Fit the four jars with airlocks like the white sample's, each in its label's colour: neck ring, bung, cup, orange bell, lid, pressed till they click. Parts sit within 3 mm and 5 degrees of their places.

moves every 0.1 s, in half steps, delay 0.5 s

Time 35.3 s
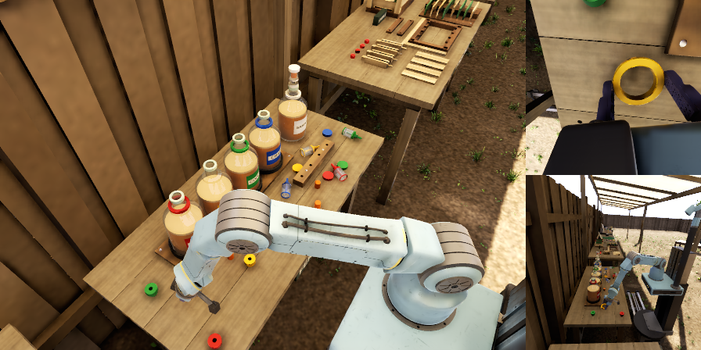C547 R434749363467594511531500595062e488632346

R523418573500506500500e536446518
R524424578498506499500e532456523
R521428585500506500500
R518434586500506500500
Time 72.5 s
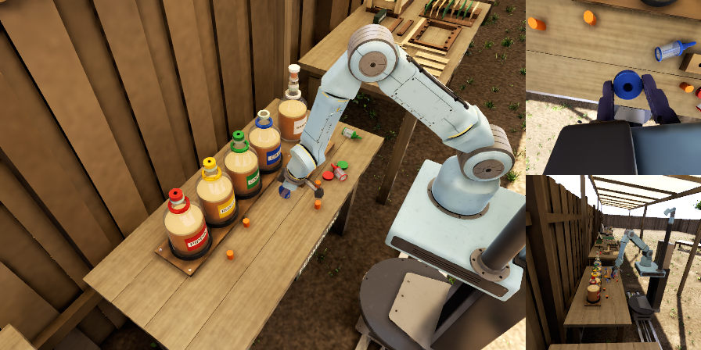C547 R508721437467594508524500597036e556597432

R478448590500508500500
R476450589500506500500
R476454591502506501500
R475456593502506501500
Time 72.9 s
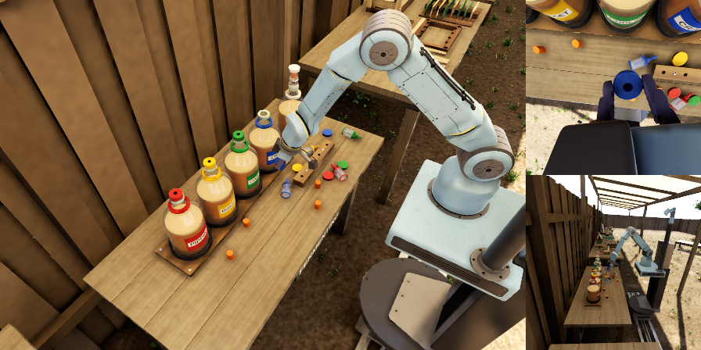C547 R505707456467594510529500596036e562591432

R472458594500506500500
R473464588499506502500
R475476576
R482488551500502500500
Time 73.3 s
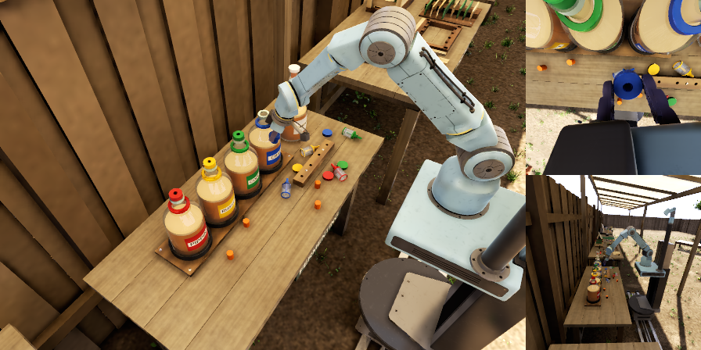C547 R500696475468594512535500594036e563591434

R489500528
R494504510
hold
hold
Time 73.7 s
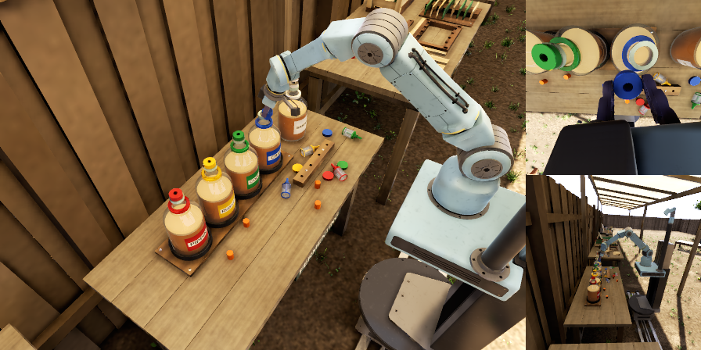C547 R494687495468594513539500592036e561595441

hold
R502508501
R502518501
R502524501
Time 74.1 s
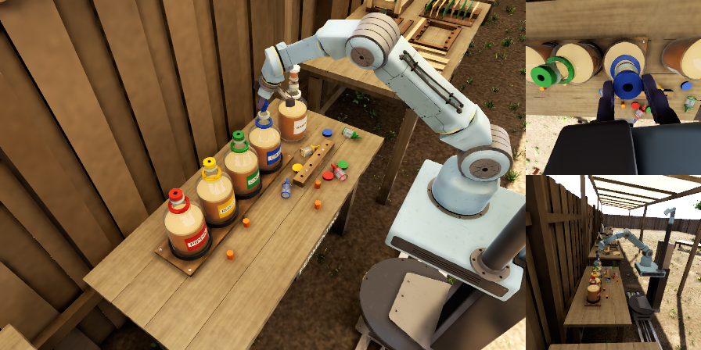C547 R491686503469594513539500592036e559600446

R500524500
R500526500
R500528500
R501528498
R500526500
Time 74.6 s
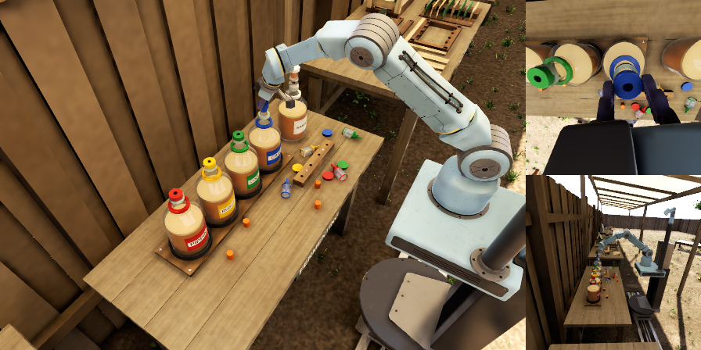C547 R492688503469594513539500592036e559600446

R500530500
R500538500e488520504
R500540500
hold
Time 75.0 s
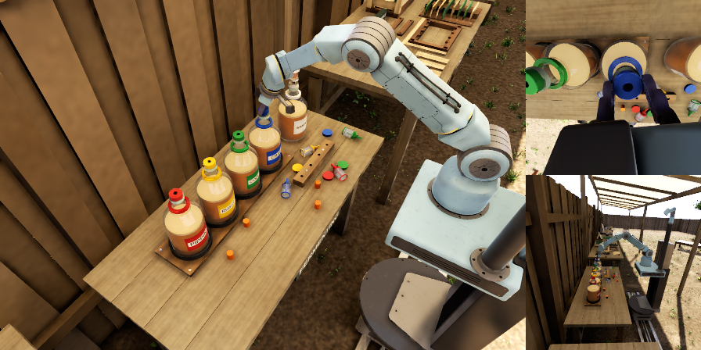C547 R492693503469594513539500592036e557603448

R501540498494500498500
hold
hold
R500544500
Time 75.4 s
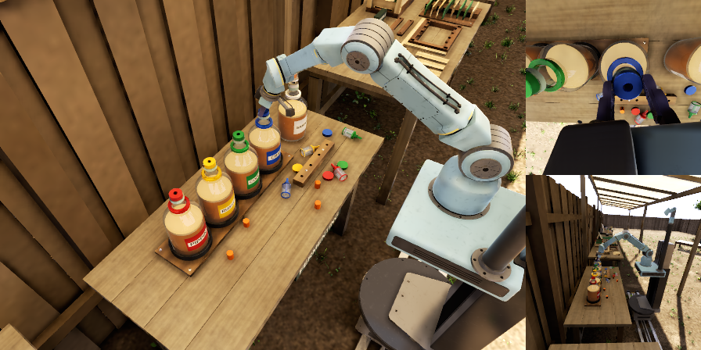C547 R492695503468593515539499592036e556603447

R500546500
R500550500
R500550500
hold
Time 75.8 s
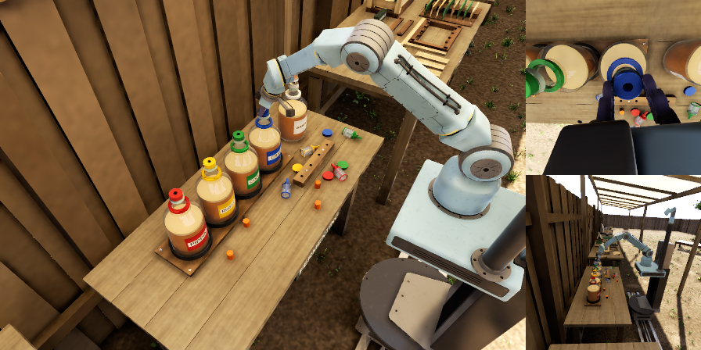C547 R492695503467593516539498592036e556603447

hold
R501526498
R501506498
R503502499
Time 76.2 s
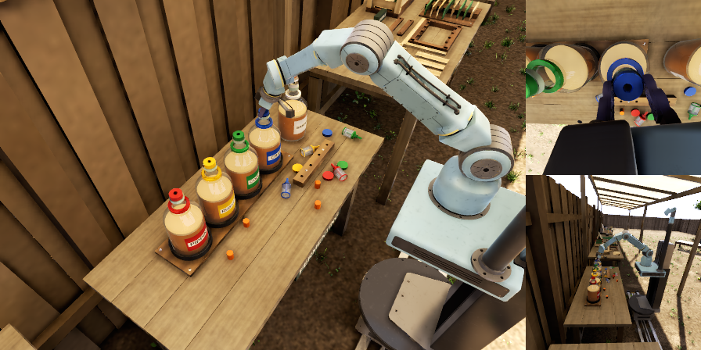C547 R491695503467593516539498592036e556604447

R502502501496500499513
R500502500
R500500500
hold
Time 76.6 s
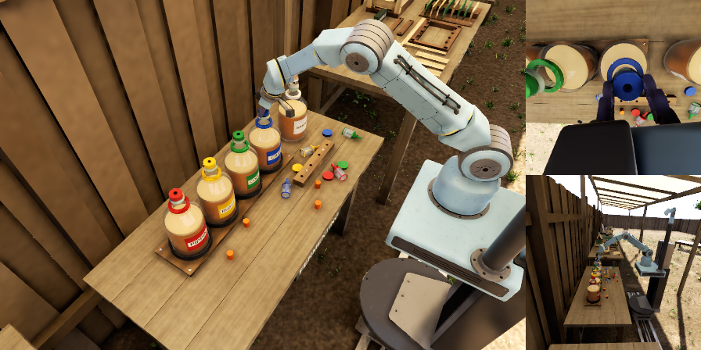C547 R491695503467593515539499592036e556604447

hold
R499498497
R498496493
R498484493
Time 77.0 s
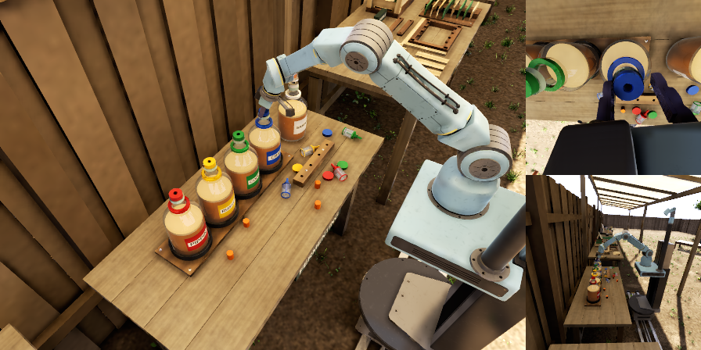C547 R492695503468594513539500592050e557604448

R500472500
R502478516
R505492526
R503502520
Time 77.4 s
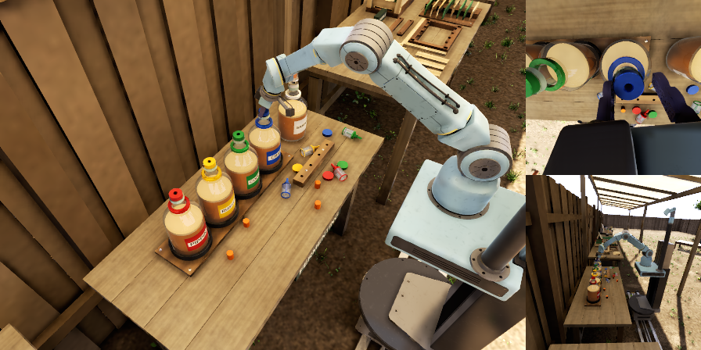C547 R491695503468594513539500592050e557603448

hold
hold
R500500500500500500465
hold
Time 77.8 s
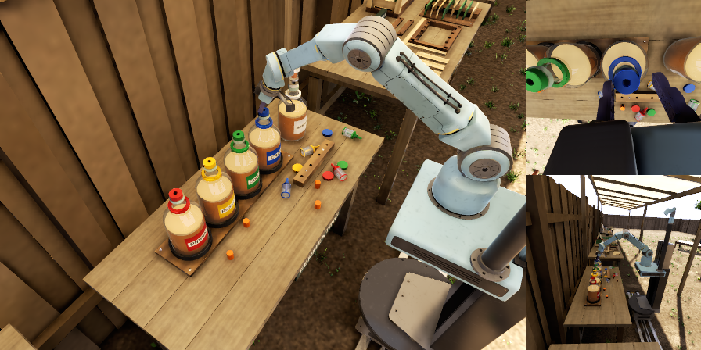C547 R492691504468594513540500592050e558602447

hold
hold
hold
hold
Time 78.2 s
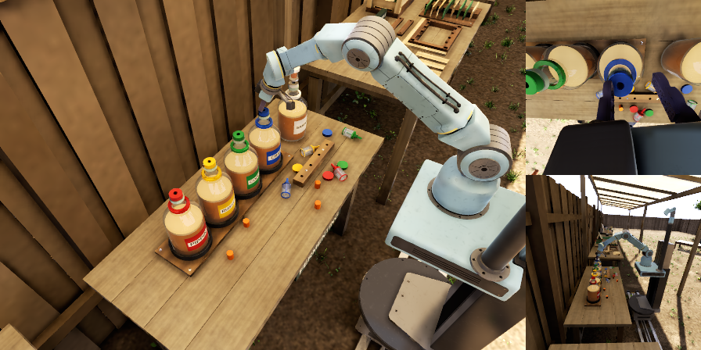C547 R492691506468594513539500592050e558602449

R500502500
R500506500
R500512500
R500518500
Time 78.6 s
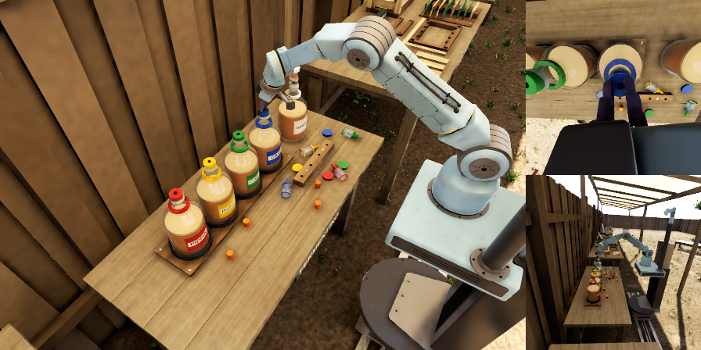C547 R492691506468594513539500592015e558602449

R500526500
R500538500
R500548500
R500550500
hold
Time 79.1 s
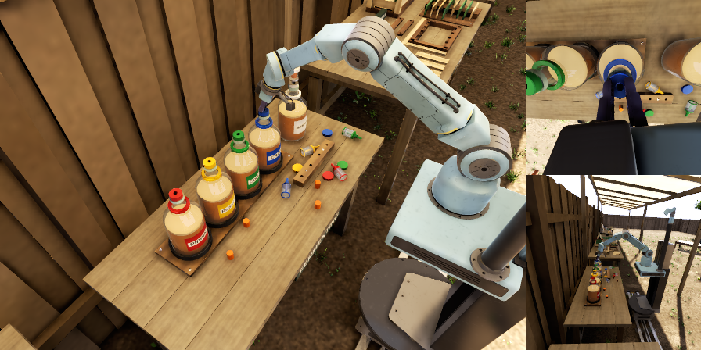C547 R492692506468594513539500592015e558603449

R500548500
hold
R500546500
R500536500
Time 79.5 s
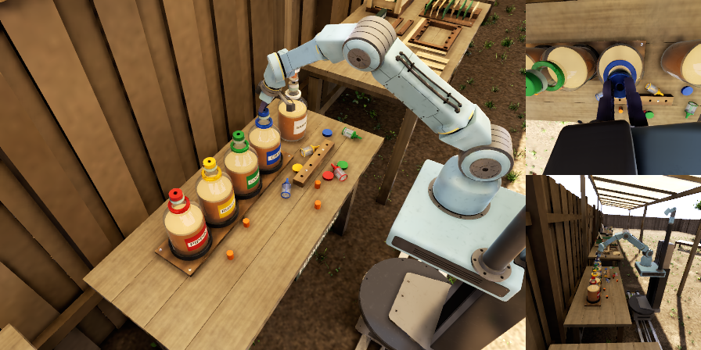C547 R492692506467593515539500592015e558603449

R500526500
R500514500
R500502500
R500494500
R502488501
R510480497
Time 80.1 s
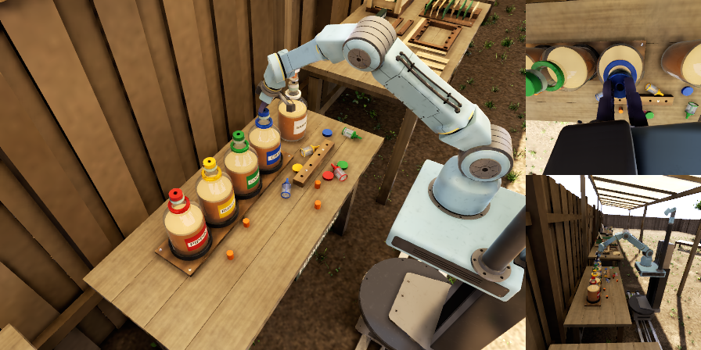C547 R492692506467593514539500592015e558603449

R520480493
R533488491501496498500
R548504493500492496500
R567526498495484490500
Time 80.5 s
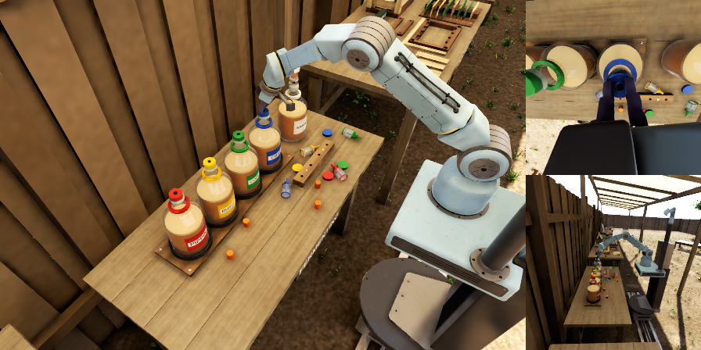C547 R492692506468594513539500592015e558603449

R582544499495474485534e522492528
R584556505495470481500
R575560505495468481500
R565566510496468481500
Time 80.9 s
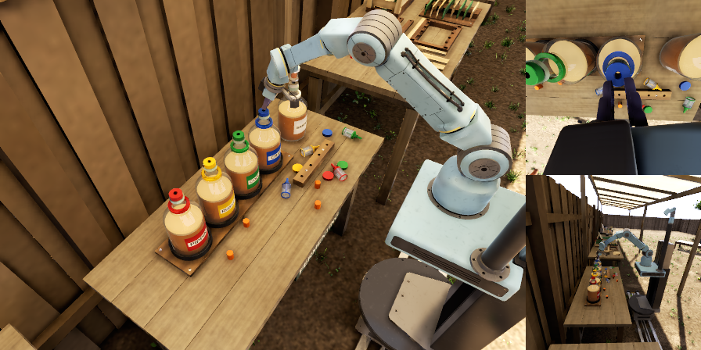C547 R496688505469594513538500592015e561598448

R558566512497468480500
R551566513499468480500
R547570516501466481500
R542574518502468479500
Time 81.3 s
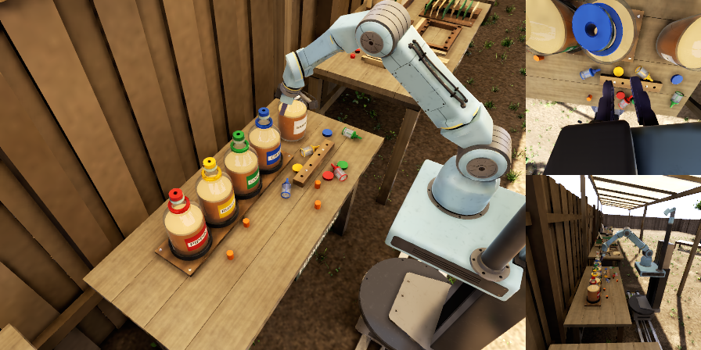C547 R512696505477597506522500597028e566596453

R536576518503468480500
R533582519505468481500
R530586522505470482500
R524592520506472483500
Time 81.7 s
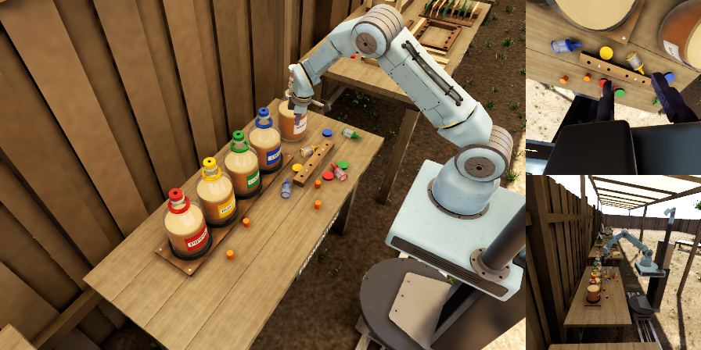C547 R525710507490600500498500600049e565602461

R519592518506474485500e466580506
R511570511505482491500
R502546505503492497500
R499522502
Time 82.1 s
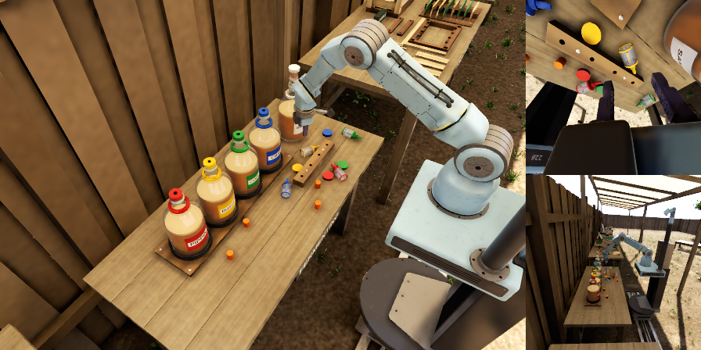C547 R534727511505600502473500596049e560614467

hold
hold
hold
hold
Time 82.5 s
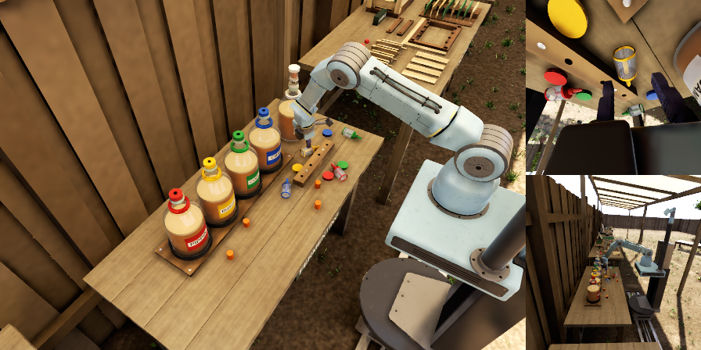C547 R538746515515599507456500590049e554629469

R503514499
R503528499
R502540501
R500542500
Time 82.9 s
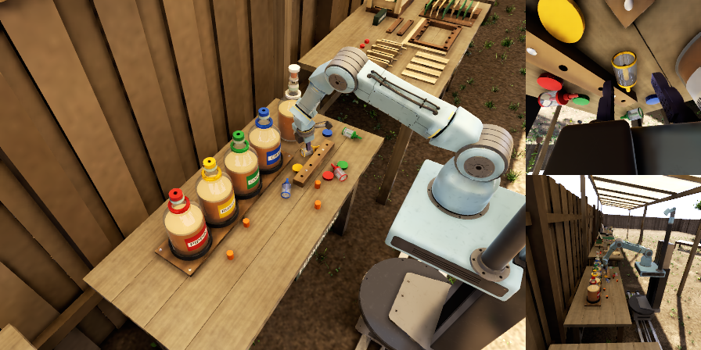C547 R538749515515599508455500589049e554632470

R500536500
R500528500500500500472
R499516502
R499506504
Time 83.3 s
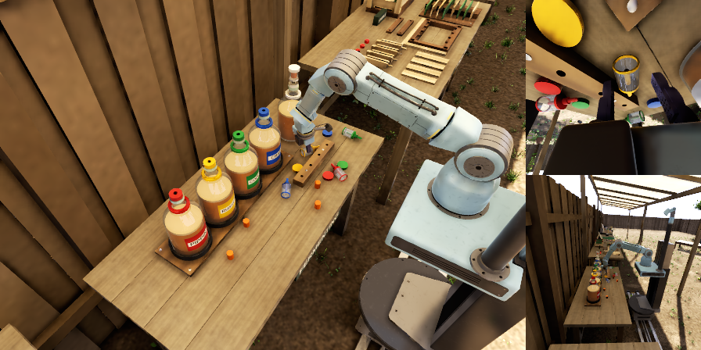C547 R538753515515599508455500589049e553634470

hold
hold
hold
R500498500
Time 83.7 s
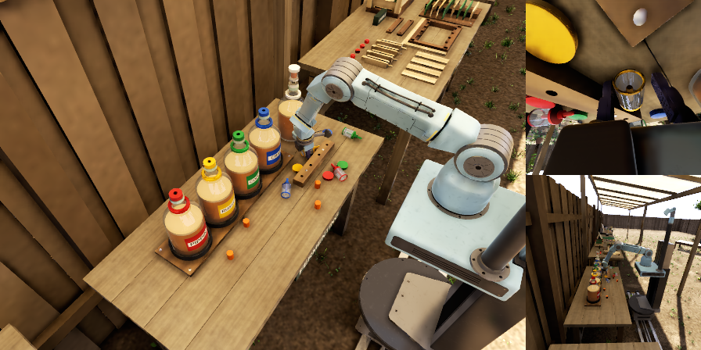C547 R538760515515599508455500589046e552641472

R498488499
R498476495500502500500
R494462483499504504500
R486450469495506509500
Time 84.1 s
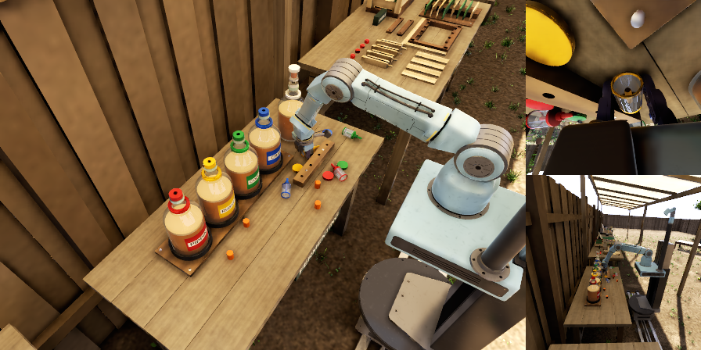C547 R538760516515599508455500589035e553642472

R475436454492508516500
R468426445490512522500
R462420438490514526500
R458422437489514528500
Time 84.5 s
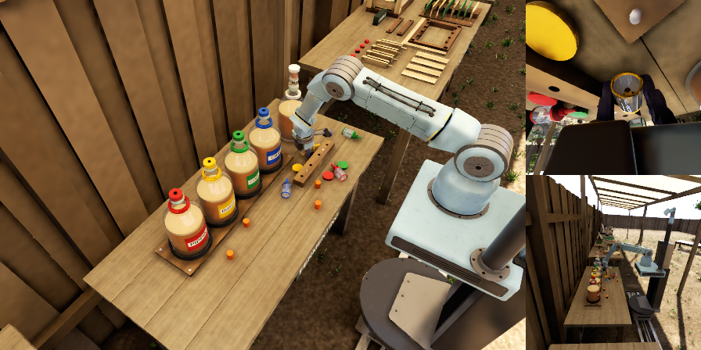C547 R538756515515599508456500590035e553639472

R454424437488516530500
R449422437490518532500
R446426439491518535500
R442426439490518537500
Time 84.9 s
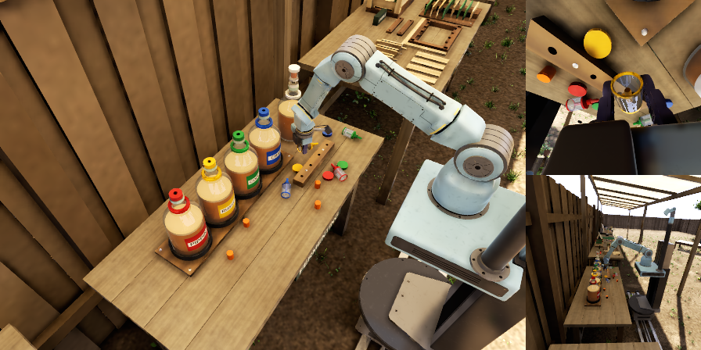C547 R532742504502600501463500593035e557624470

R441428441491520539500
R439428442493520540500
R438432444496520539500
R435436447496520537500
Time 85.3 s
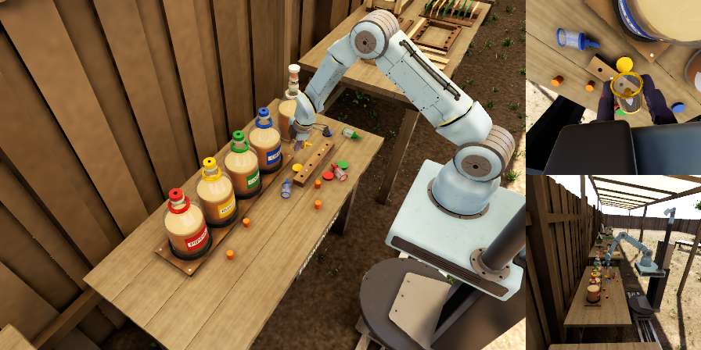C547 R521725491478598495475499597035e567607470

R431436446498518540500
R428434447499518540500
R426434448501520541500
R422438446502520539500
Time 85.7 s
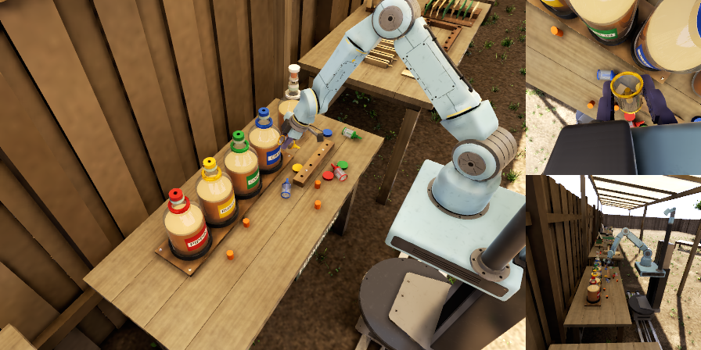C547 R509709478451587495489499599035e580599475

R418442447504518540500e460544504
R416444451506518539500e447544492
R417448455506518534500e438540476
R414450452507518533500
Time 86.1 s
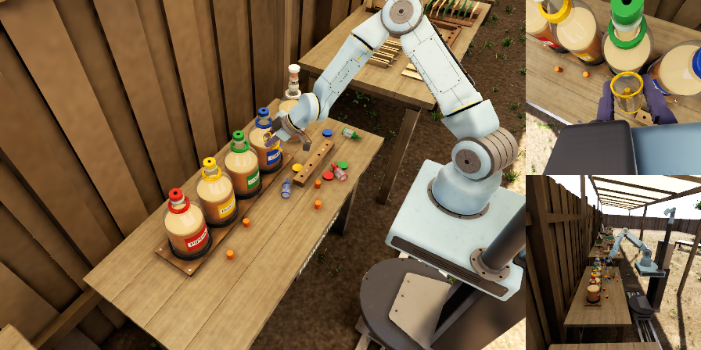C547 R494695466428569503504499600035e587602484

R413458454507516531500
R411460457508514529500e428542453
R414470462508512524500e433546453
R424480469507510520500e443544454
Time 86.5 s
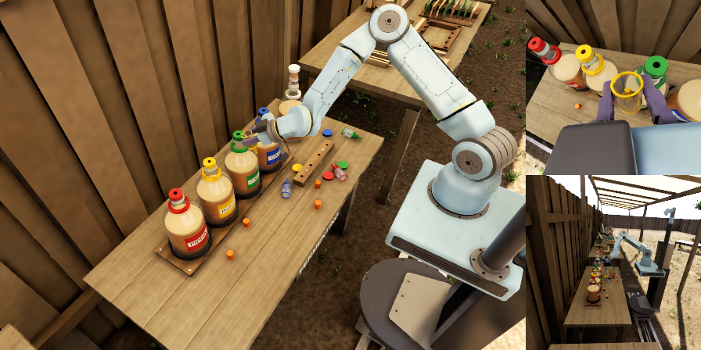C547 R477682455413546516518500598035e579610484

R446494479504506512500
R469504490502504505500
R488506498
hold
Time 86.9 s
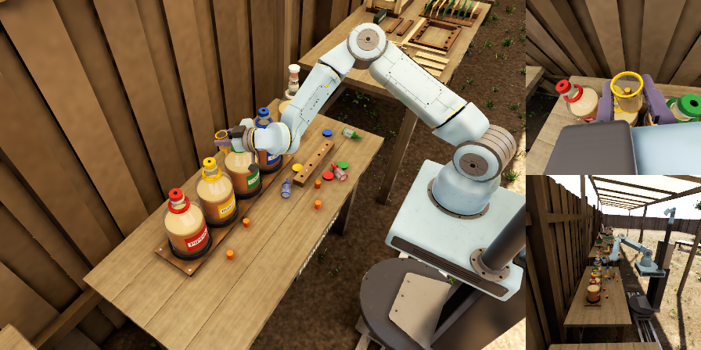C547 R458673445407525528529500596035e564618475

R500500500
hold
hold
R500504500
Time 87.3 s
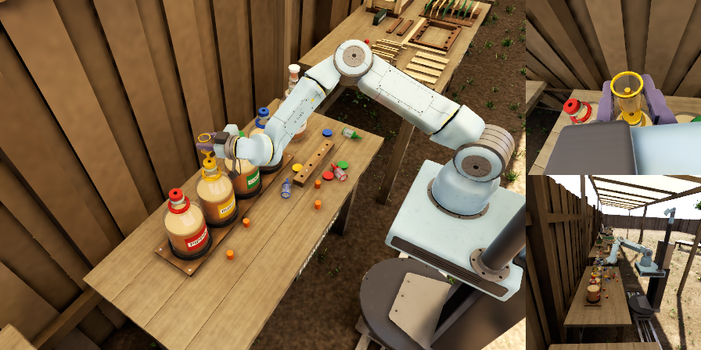C547 R448672442407517533534500594035e555625467

R498510499
R498516499
R500518500
R500516500
R500514500
hold
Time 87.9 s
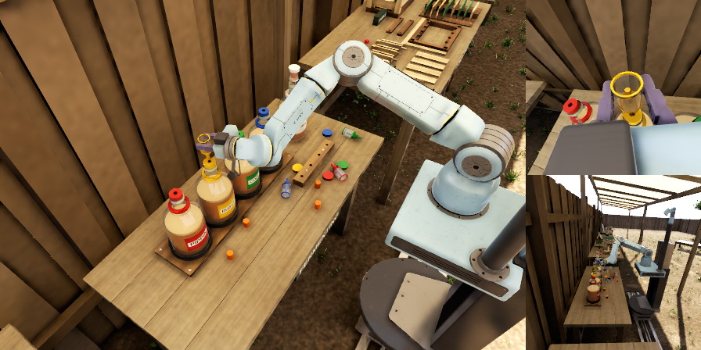C547 R448672441407517533534500594035e554626467

hold
hold
R498510499
R498522499
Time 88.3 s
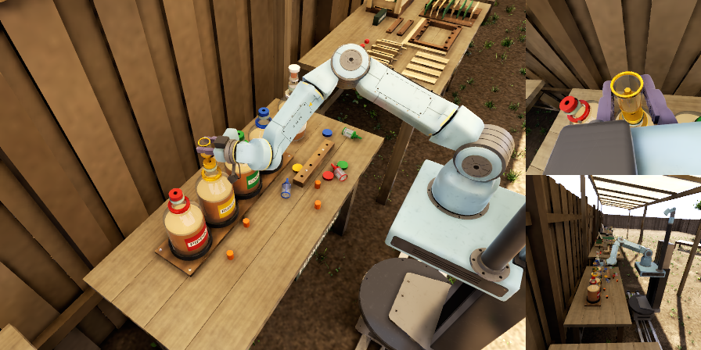C547 R447676441407517533533500594035e553628467

R498528499
R501526498
R501528498e495526507
R499538497496498499500
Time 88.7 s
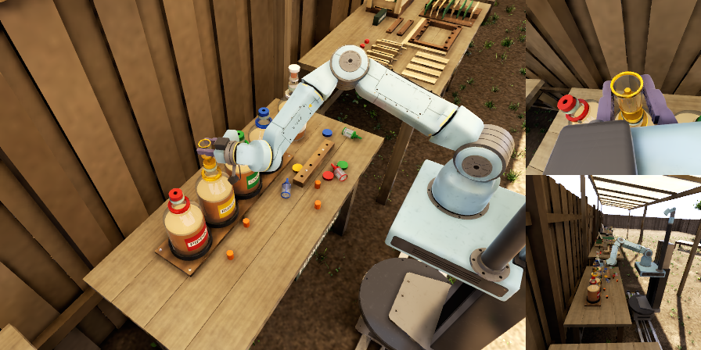C547 R447677441407518533534499594035e553628467

R498538499
hold
hold
R497520497
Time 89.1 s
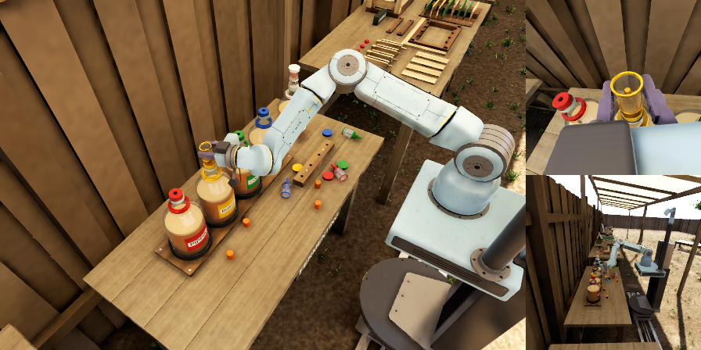C547 R448680442407516534534499594035e552631467

R497506497
R497504497
R497502497494500498514
hold
R497500497
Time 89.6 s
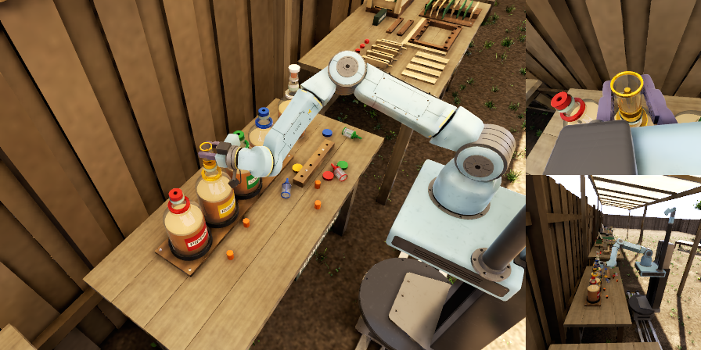C547 R448681442407514534534498594034e552633468

hold
hold
R500500496
R504500491
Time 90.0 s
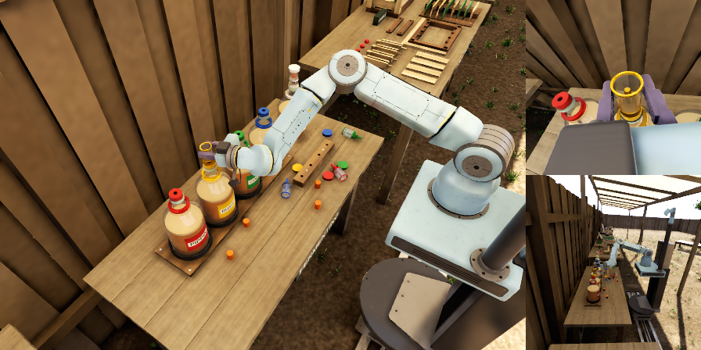C547 R448681442407516533534499594035e552632467

R515498489
R528496489501498498500
R535504492500496496500
R539516498497490490500e523488528
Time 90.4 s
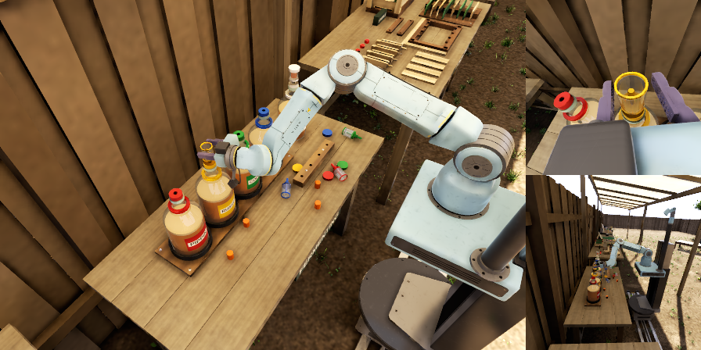C547 R447681441407517533533500594049e552632467

R550536504493480478500e537480542
R561550509493468467500
R565554508494462461500
R562556511495460457500
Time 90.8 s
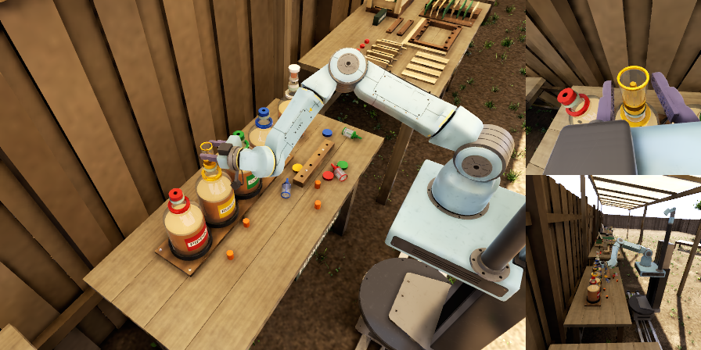C547 R450680439407517532533500594049e553630467

R558552512498460456500
R556550511502460456500
R555550513506460455500
R553548514508460456500
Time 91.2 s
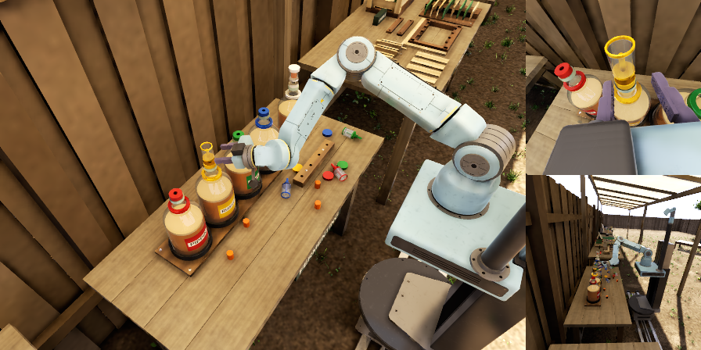C547 R461687439407532518519500598049e560625475

R552546516510460457500
R549544517511462459500
R549544519516462459500
R550542519520460460500
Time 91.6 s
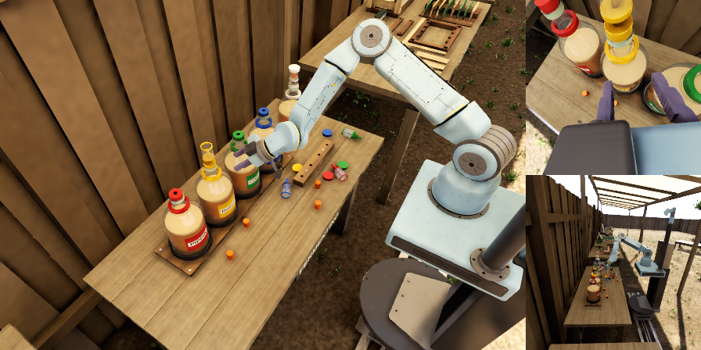C547 R474699442421560492489500599049e568615478

R548540521523460464500
R548544525526462465500
R546546524530462467500
R546544526532460467500
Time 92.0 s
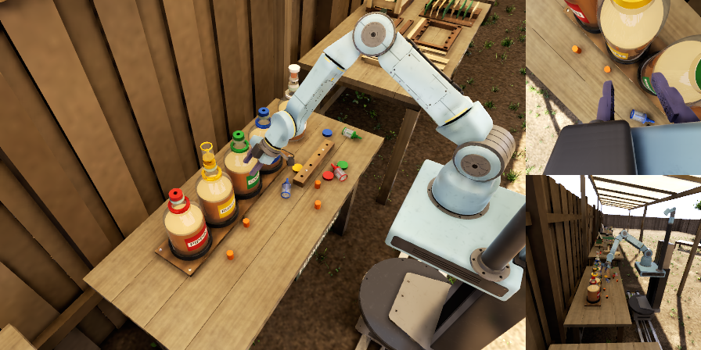C547 R485709445447582478461499592049e565605466

R544546530533460470500
R544548530533460474500
R543548532536460478500
R544550536538460478500
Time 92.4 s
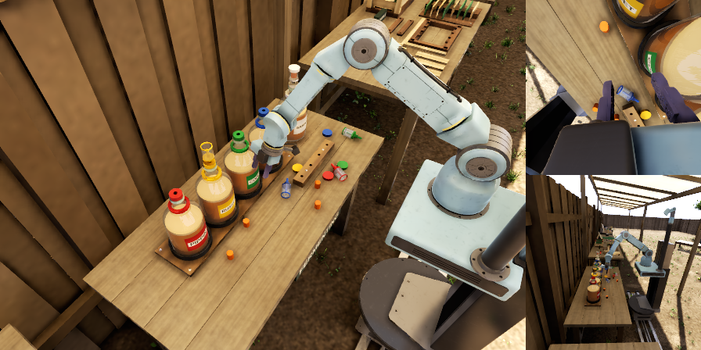C547 R495718450478596482435499576049e557605451

R543554538539462483500
R544558543540462485500
R540556541538464489500
R533554536533470493500
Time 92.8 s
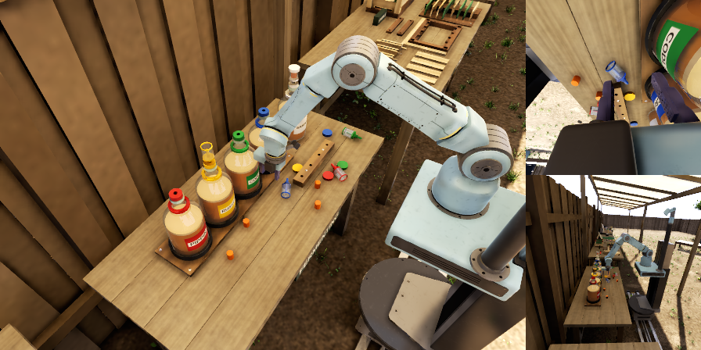C547 R505727457502600504416500554049e549610439

R522544526520482497500
R510532513509492499500
R505518504502498501500
hold
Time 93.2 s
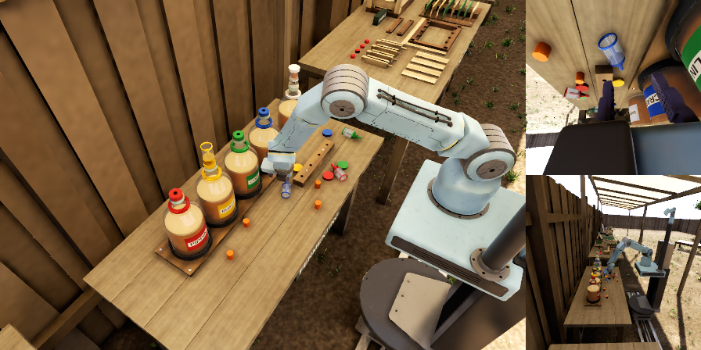C547 R514738466510594534404500527049e542620422

hold
hold
R501514498
R501530496
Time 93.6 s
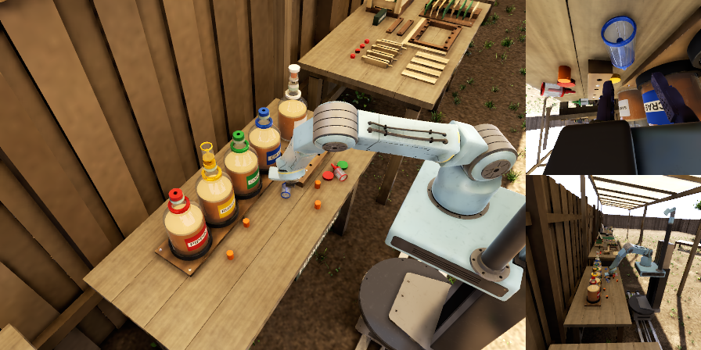C547 R519747472506586550401500513049e537633410

R501542496
R501544498
R500538500
R500530500500500500472
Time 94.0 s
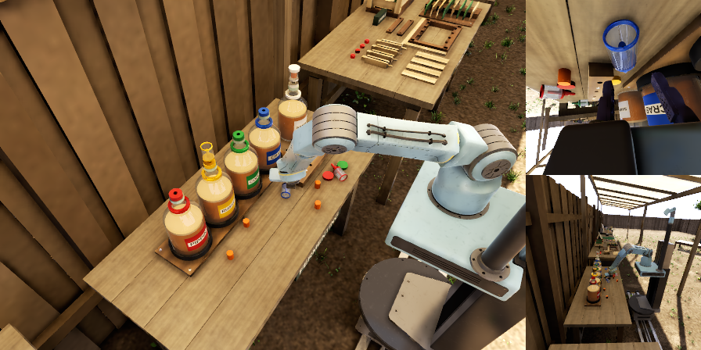C547 R519748472506586550401500513049e537634410

R497516501
hold
R497500501
hold
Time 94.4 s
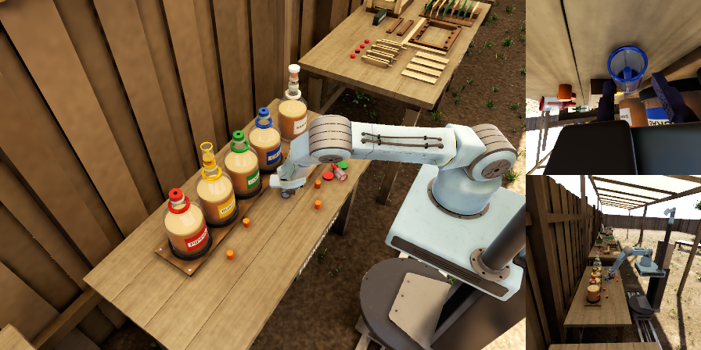C547 R519757471506586550401500513049e535641410

hold
R500498500
R500480500497502501500
R500458500493506502500
